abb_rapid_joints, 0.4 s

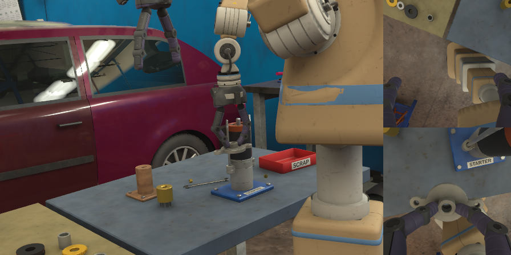R joints 113 2 -111 117 -62 11 -28, 282 -80 185, -1 0 -100, -62 -78 1, 21, tips 0 -20 146, 0 18 146. L joints 159 28 -123 115 -71 54 -102, 301 241 426, 0 0 -100, 0 -100 0, 126, tips 0 75 146, 0 -74 147. Torso joints 562. Base. Camera -158 1050 470, 43 -88 -19, -90 -43 -7
T_ROB_R: MoveAbsJ [112.8,2.0,-111.0,117.1,-62.3,11.3,-28.1], vmax, fine, tool0;
T_ROB_R: g_MoveTo 20.8;
T_ROB_R: Set_thumb [0.0,-19.6,145.5];
T_ROB_R: Set_index [0.0,17.8,146.0];
T_ROB_L: MoveAbsJ [158.8,28.3,-122.5,115.0,-71.1,54.3,-101.7], vmax, fine, tool0;
T_ROB_L: g_MoveTo 126.1;
T_ROB_L: Set_thumb [0.0,74.6,146.0];
T_ROB_L: Set_index [0.0,-74.1,146.5];
Set_torso [561.7];
Set_base [0.0,0.0,0.0];

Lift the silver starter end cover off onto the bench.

T_ROB_R: MoveAbsJ [98.4,-4.8,-118.9,107.6,-59.2,-1.0,-25.4], vmax, fine, tool0;
T_ROB_R: g_MoveTo 6.1;
T_ROB_R: Set_thumb [0.0,-11.6,142.3];
T_ROB_R: Set_index [0.0,5.6,141.3];
T_ROB_L: MoveAbsJ [158.9,28.4,-122.5,115.1,-71.1,54.4,-101.6], vmax, fine, tool0;
Set_base [0.2,0.0,0.0];
